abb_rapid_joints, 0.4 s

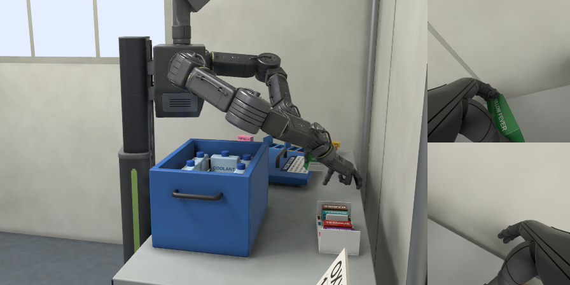R joints 64 61 -90 103 35 -42 90, 554 -250 112, 9 33 -94, 96 -28 -1, 81, tips 12 -11 103, 20 89 104, 6 89 105, -9 34 55, -18 33 50. L joints 89 4 -117 95 38 -75 125, 523 -74 150, 16 -13 -98, -97 -20 -13, 73, tips 12 5 105, 20 -83 106, 5 -79 106, -9 -36 47, -18 -35 43. Torso joints 701. Base. Camera 95 -1651 580, 4 97 -23, 100 -4 0
T_ROB_R: MoveAbsJ [63.6,60.9,-90.3,103.0,34.7,-41.7,90.0], vmax, fine, tool0;
T_ROB_R: g_MoveTo 80.6;
T_ROB_R: Set_thumb [12.3,-10.6,103.2];
T_ROB_R: Set_index [20.3,88.8,104.2];
T_ROB_R: Set_middle [5.6,89.5,105.2];
T_ROB_R: Set_ring [-8.6,34.1,55.0];
T_ROB_R: Set_little [-17.6,32.8,49.9];
T_ROB_L: MoveAbsJ [88.9,3.7,-116.6,95.5,38.5,-74.7,125.3], vmax, fine, tool0;
T_ROB_L: g_MoveTo 72.9;
T_ROB_L: Set_thumb [12.4,4.6,104.6];
T_ROB_L: Set_index [20.2,-82.6,105.9];
T_ROB_L: Set_middle [4.7,-79.2,105.9];
T_ROB_L: Set_ring [-8.7,-36.0,47.0];
T_ROB_L: Set_little [-18.4,-35.4,42.6];
Set_torso [700.9];
Set_base [0.0,0.0,0.0];

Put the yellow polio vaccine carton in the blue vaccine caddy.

T_ROB_R: MoveAbsJ [63.5,61.3,-90.4,102.9,34.8,-41.1,89.9], vmax, fine, tool0;
T_ROB_R: Set_thumb [12.5,-10.0,103.3];
T_ROB_R: Set_index [20.3,89.0,104.2];
T_ROB_R: Set_middle [5.6,89.6,105.2];
T_ROB_R: Set_ring [-8.7,34.1,55.2];
T_ROB_R: Set_little [-17.6,32.8,49.6];
T_ROB_L: MoveAbsJ [88.9,3.2,-116.5,95.1,38.7,-75.0,125.1], vmax, fine, tool0;
T_ROB_L: g_MoveTo 58.4;
T_ROB_L: Set_thumb [11.4,-6.4,106.6];
T_ROB_L: Set_index [20.2,-79.6,106.9];
T_ROB_L: Set_middle [5.7,-73.2,105.9];
T_ROB_L: Set_ring [-9.0,-35.4,46.8];
T_ROB_L: Set_little [-18.1,-35.5,42.5];
Set_base [4.2,89.8,10.1];
